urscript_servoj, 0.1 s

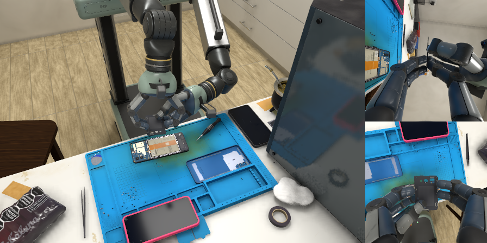R joints -1 88 198 -13 -70 103, 744 -209 130, 31 -21 -93, -19 -97 15, 39, tips 0 -29 130, 12 27 130, -12 28 131. L joints -12 67 227 104 -62 66, 714 -186 126, 33 -94 2, 3 3 100, 0, tips 0 9 145, 12 -5 147, -12 -5 146. Torso joints 624. Camera 1240 -338 660, -65 26 -71, 38 93 0
servoj([-0.0196, 1.5424, 0.198, -0.2307, -1.2294, 1.8000]) # right
rq_move(176) # right
set_thumb([0.000, -0.029, 0.130]) # right
set_index([0.012, 0.027, 0.130]) # right
set_middle([-0.012, 0.028, 0.131]) # right
servoj([-0.2114, 1.1711, 0.227, 1.8234, -1.0785, 1.1444]) # left
rq_move(255) # left
set_thumb([0.000, 0.009, 0.145]) # left
set_index([0.012, -0.005, 0.147]) # left
set_middle([-0.012, -0.005, 0.146]) # left
set_torso([0.624])

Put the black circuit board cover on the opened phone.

rq_move(207) # right
set_thumb([0.000, -0.025, 0.128]) # right
set_index([0.012, 0.025, 0.129]) # right
set_middle([-0.012, 0.025, 0.129]) # right
servoj([-0.2114, 1.1710, 0.227, 1.8245, -1.0773, 1.1439]) # left
set_thumb([0.000, 0.000, 0.141]) # left
set_index([0.012, 0.003, 0.143]) # left
set_middle([-0.012, 0.002, 0.143]) # left
